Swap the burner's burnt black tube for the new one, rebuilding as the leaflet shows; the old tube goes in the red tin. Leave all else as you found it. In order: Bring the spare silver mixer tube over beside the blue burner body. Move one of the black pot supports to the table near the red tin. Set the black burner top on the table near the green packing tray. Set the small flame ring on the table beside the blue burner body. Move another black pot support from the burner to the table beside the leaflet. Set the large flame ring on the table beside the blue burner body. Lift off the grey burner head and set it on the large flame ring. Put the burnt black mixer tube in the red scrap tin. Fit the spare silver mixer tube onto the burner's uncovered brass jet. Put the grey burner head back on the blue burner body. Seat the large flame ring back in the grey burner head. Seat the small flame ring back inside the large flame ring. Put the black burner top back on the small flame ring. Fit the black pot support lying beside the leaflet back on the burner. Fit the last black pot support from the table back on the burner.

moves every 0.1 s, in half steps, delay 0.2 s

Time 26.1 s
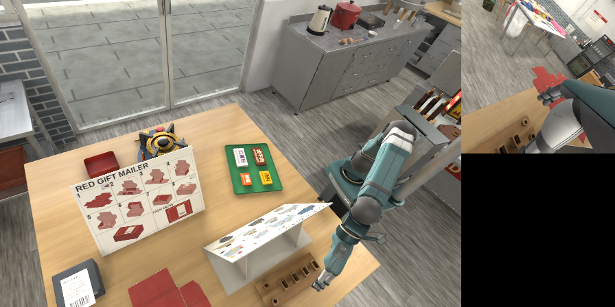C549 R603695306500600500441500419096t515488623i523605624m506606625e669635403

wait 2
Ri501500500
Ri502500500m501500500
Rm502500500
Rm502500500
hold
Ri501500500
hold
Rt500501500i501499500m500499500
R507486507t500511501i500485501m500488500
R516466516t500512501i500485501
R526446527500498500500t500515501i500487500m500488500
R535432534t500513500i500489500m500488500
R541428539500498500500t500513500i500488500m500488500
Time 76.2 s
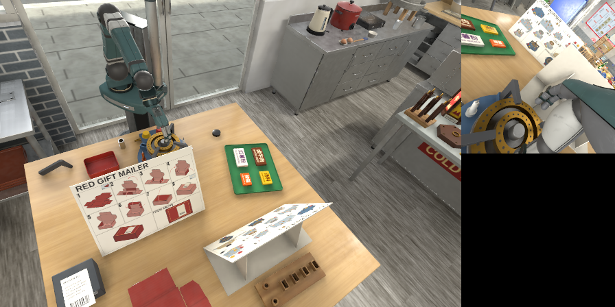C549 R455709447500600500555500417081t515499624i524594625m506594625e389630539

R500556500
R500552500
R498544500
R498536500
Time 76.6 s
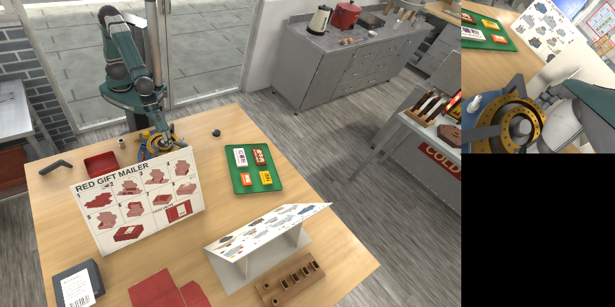C549 R455717447500600500555500417081t515499624i524595625m506594625e391631537

R500520500
hold
hold
Ri500494500m500495500
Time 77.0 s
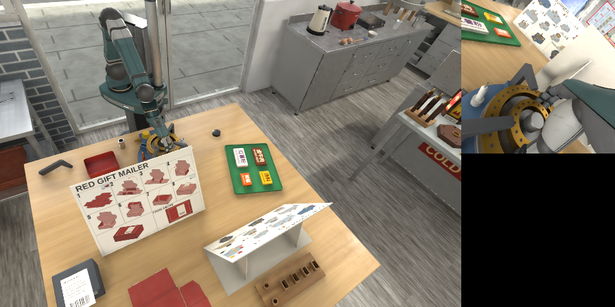C549 R455724447500600500555500417081t515498624i524595625m506594625e392632535

R500500500
Ri500499500
Rt500509501i500497501m500498500
Rt501524501i499491501m500492500
Rt502537498i499483500m500485498
Rt502539497i498481500m500483498
Rt502538496m500482497
hold
Ri499480499
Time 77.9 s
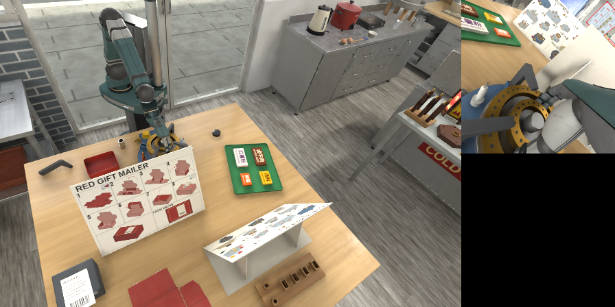C549 R455724447500600500555500417075t515501625i524592626m506591625e392632535

hold
R500496500
R500474500
R500446500
R504428503500498500500
R517426510500496500500
R547446522500490500500
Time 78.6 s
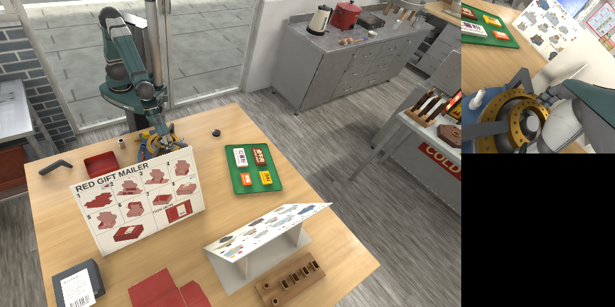C549 R455719447500600500555500417075t515501625i524591625m506591625e391631536

R577470536500482500500
R592490543500480500500
R592496543500482500500
R573500537500486498500
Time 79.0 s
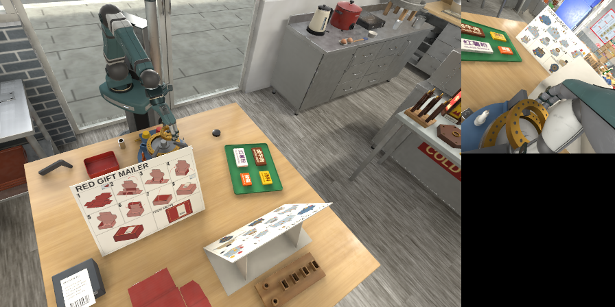C549 R465708451500600500562500421075t515501625i524591625m506591625e392631539

R554504529500490498500
R547516524500490500500
R547528522500490500500
R549540524500492498500
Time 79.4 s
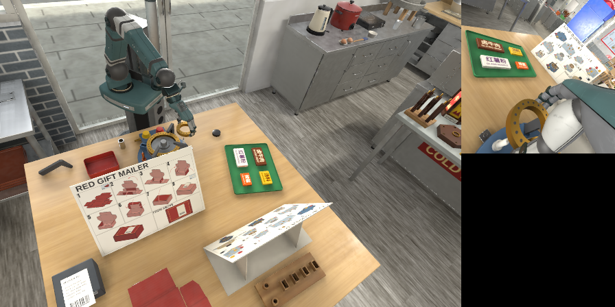C549 R481708459500600500570500429075t515501625i524591625m506591625e398633538

R548550526500492498500
R550566526500490500500
R552580526500490500500
R547586524500492500500
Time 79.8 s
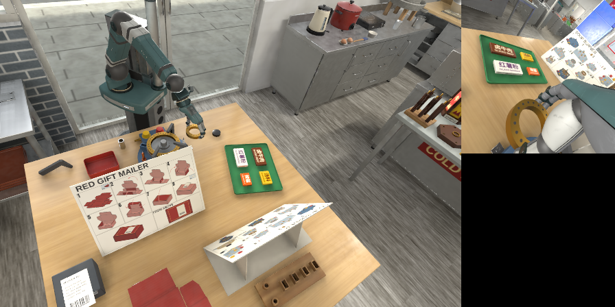C549 R491717464500600500575500434075t515501625i524591625m506591625e404636535

R539584521500494498500
R524576513500496498500
R511564507
R503546506
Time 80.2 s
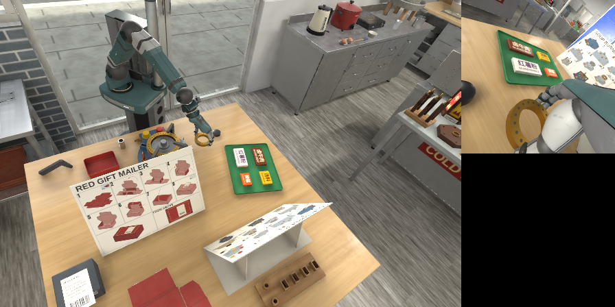C549 R501735468500600500579500439075t515501625i524591625m506591625e414642531

R501528504
R498512502
R498502500
hold
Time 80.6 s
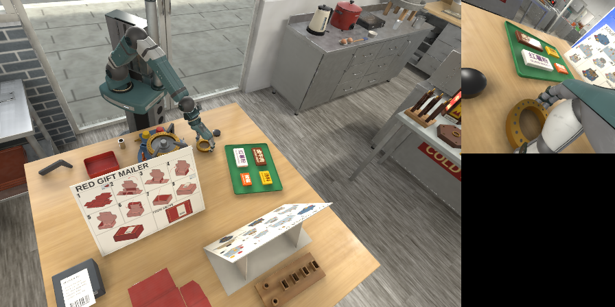C549 R502746469500600500580500439075t515501625i524591625m506591625e418646528

hold
R500502500t501519500i499490500m500491499
Rt500501500i500500501m500499500
Rt500498500i500502500m500502500
Rt500496500i500504500m500504500
Rt500493500i500510499m500511500
Rt500492499m500511500
Rt500496500i500506500m500506500
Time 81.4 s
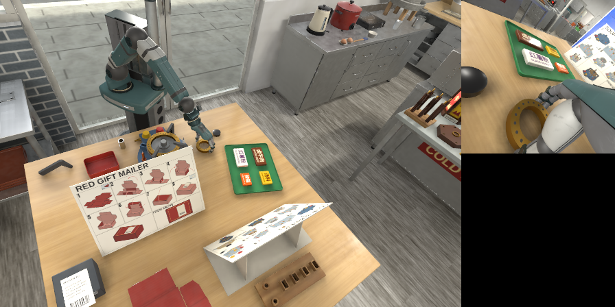C549 R502747469500600500579500439081t515498624i524594625m507594625e418646528

hold
hold
Ri499499500
hold
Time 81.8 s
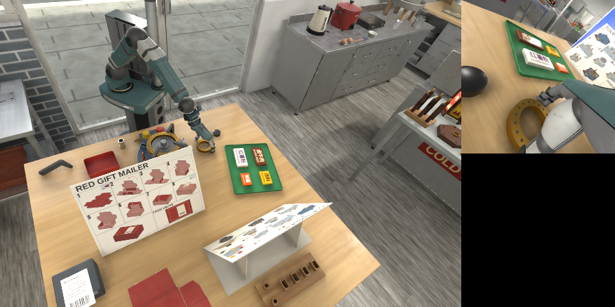C549 R502747469500600500579500439096t515491624i524604625m507603625e418646528

hold
hold
hold
hold
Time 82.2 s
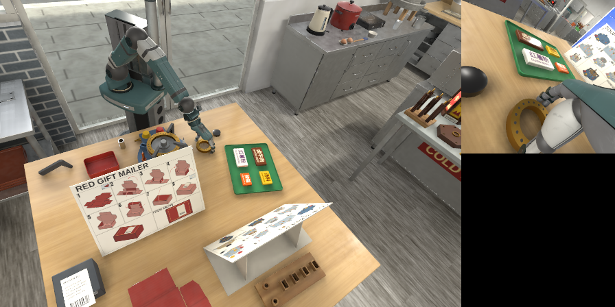C549 R502747469500600500580500439096t515491624i524603625m507603625e418646528

hold
R500500502
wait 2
R500498500
R500494500
R498472498498498500500
R494446497
R485426492494496501500
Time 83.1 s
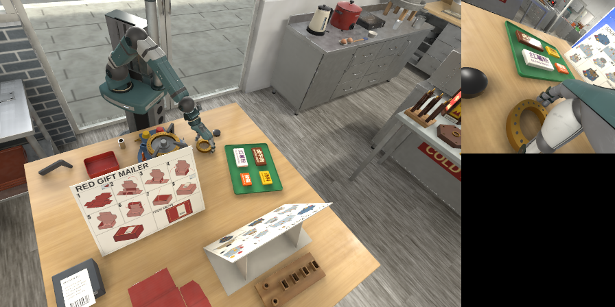C549 R502746469500600500580500440096t515491624i524603625m507603625e418646528

R476418485488492502500t500507500i500493500m500494500
R467414480484488504500t500513500i500487500m500488500
R461414477482488504500i500488500m500488500
R461422477482488504500t500511500i500488500m500488500
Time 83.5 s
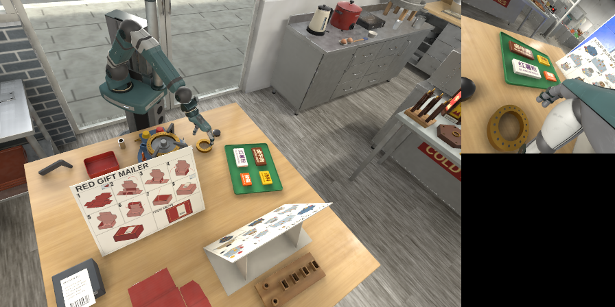C549 R499730467500600493583496444089t515495625i523598625m507600625e412640532

R465434478484490504500t500512500i500487500m500488500
R469448480486492504500t500514500i500488500m500488500
R472460483486492504500t500512500i500488500m500488500
R474476485488492504500t500510500i500495500m500490500
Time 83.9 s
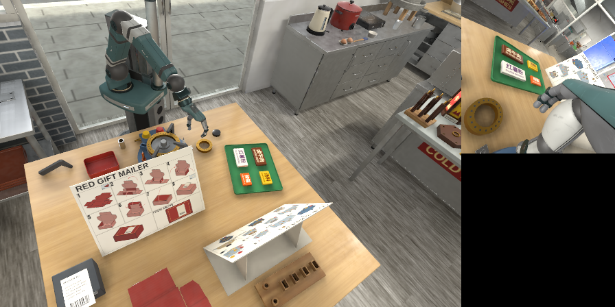C549 R491713461498598481587492451058t515510625i523582625m506584625e403635537

R474488483488494504500t500502500i500495500m500495500
R465496476484492504500t500502500i500497500m500496500
R456498473479488507500i500498500
R452500472477488509500t501510498i500495499m500495498
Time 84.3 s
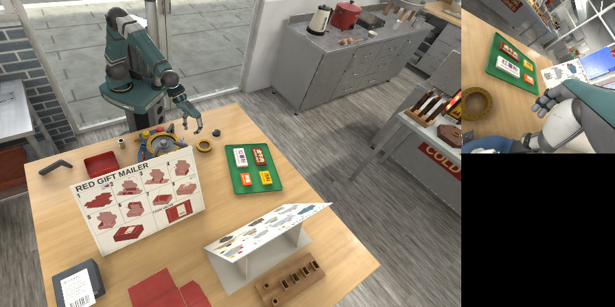C549 R485709458497596471590490457038t515520625i523573625m506573625e398632539

R450502470475488509500t500504500i500498500m500498500
R447504466473488512500t500501500i501500500m500501500
R445502465473488512500t500496501i500502501
R443502465472490514500
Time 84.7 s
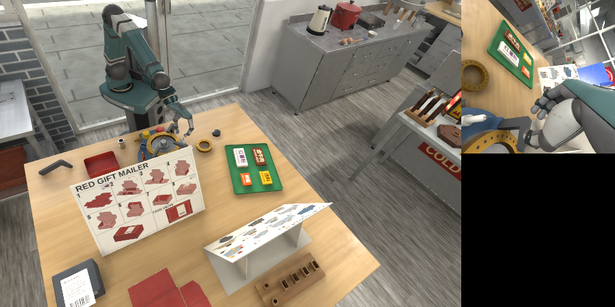C549 R475709451495588454594489468029t515526624i523569625m506569625e394631541

R441502465472490514500
R441502465472492516500
R443504465472492516500
R447502466474494515500
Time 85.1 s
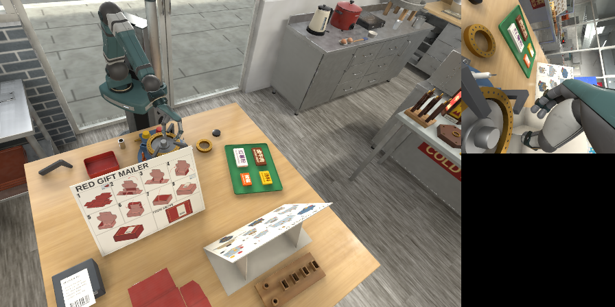C549 R463709443491576435597492477034t515522625i523571626m506572625e390630542

R456502471480496515500
R472502483487498510500
hold
hold
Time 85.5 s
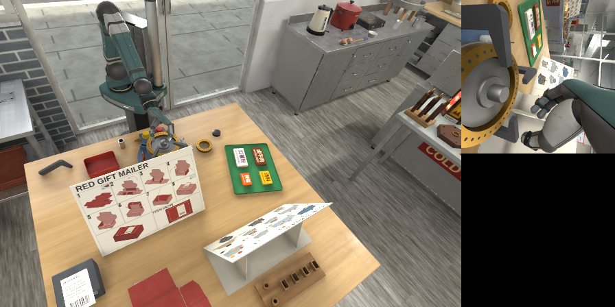C549 R453709436487563423599500483034t515522625i523571626m506572625e388629542

hold
R496516488500502500500
R493530477502504500500
R492534471502504500500
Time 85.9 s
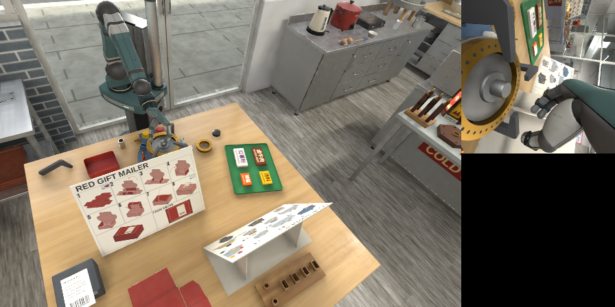C549 R452709435487561422599500483034t515522625i523571626m506572625e388629542

R492528471500504500500
R494524472500504500500
R495524474500504500500
R493522475
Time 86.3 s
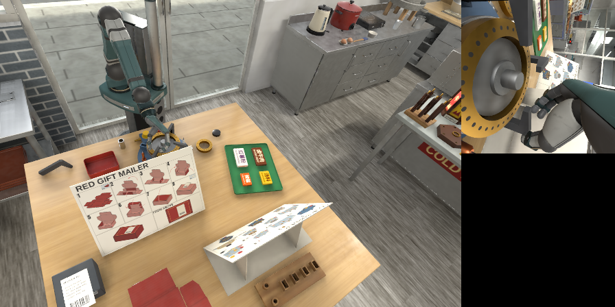C549 R450716429484562423598500480034t515522625i523571626m506572625e391631536

R493518477500504500500
R496510486500502500500
R499502496
hold
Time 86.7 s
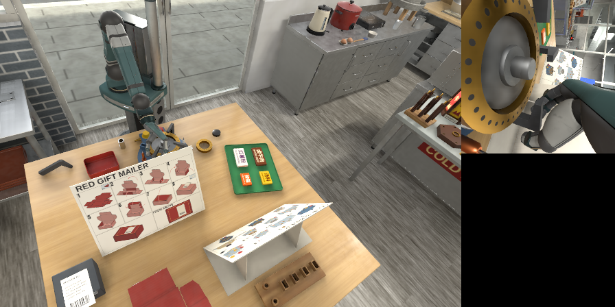C549 R449720424482562424597500477034t515522625i523571626m506572625e393634531

Rt500506500i500493500m500495501
Rm500495501
Rt500506500i500493500m500495500
Rt500505500i500493500m500494500
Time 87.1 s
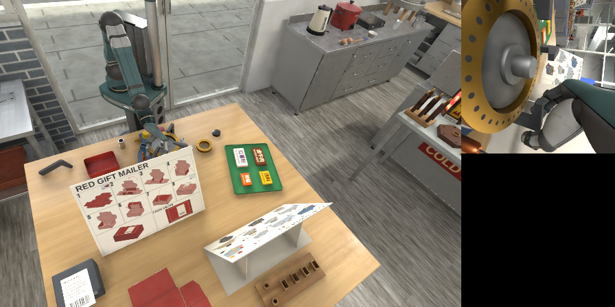C549 R449720424482562424597500477029t515525625i524568626m506570626e393634530

Rt500505500i500493500m500494500
Ri500493500m500494500
Rt500505499i500493499m500494499
Rt499505500i500498499m500494499
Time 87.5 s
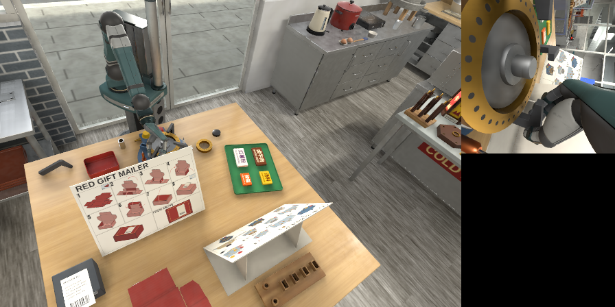C549 R449720424482562424597500477015t516531625i524560626m506562626e393634530

Rm500494500
Rt500499500m500498500
Rt501509497i499492498m500496498
Rt502519493i498488496m499492495
Rt503526489i497485494m499489493
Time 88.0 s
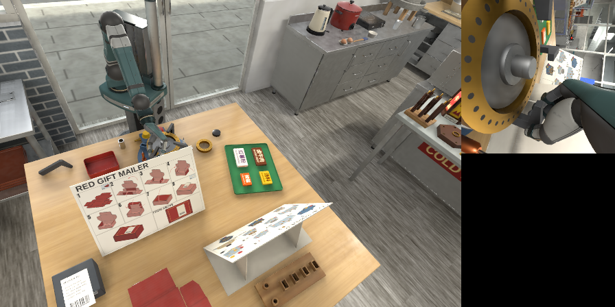C549 R449720424482562424597500477010t515533625i524558626m507557626e393634530

Rm499489494
Ri497485495
Rm499489495
hold
R498498500
R498482500
R498462500
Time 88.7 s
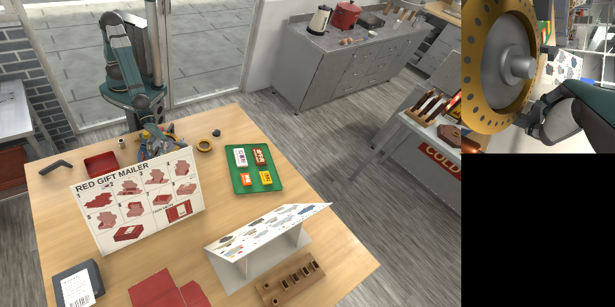C549 R449720424482562424597500477006t516535624i525556626m507556625e393634530

R498450498
R491450495500502500500
R466462472506512497500
R439476449513522492500
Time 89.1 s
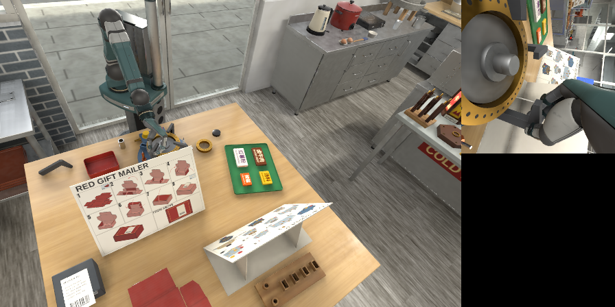C549 R449713424482562424597500477006t516535624i525556626m507556625e392633533

R423490433515528490500
R416496430515530490500
R412498431515530490500
R410502429515530490500
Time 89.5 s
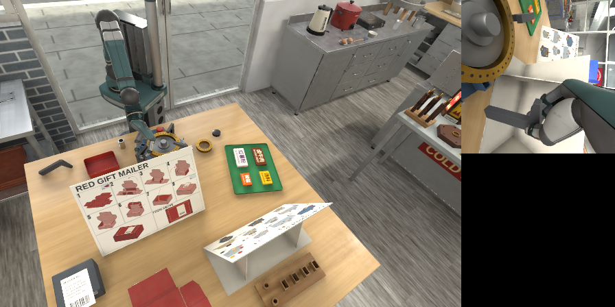C549 R436709413474570434592498461006t516535624i525556626m507556625e389633531

R410506429515530490500
R412508429515530488500
R412508429513530488500
R410508429513530488500
